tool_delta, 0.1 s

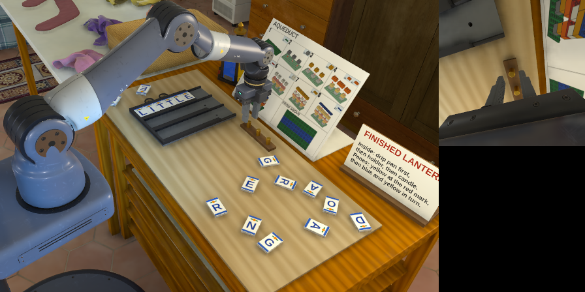R 149 816 1143, 0 100 -1, 79 1 61, 30. Base. Camera 878, 4 64 77, 100 -6 0

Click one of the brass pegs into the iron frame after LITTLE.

R502501512500500500500
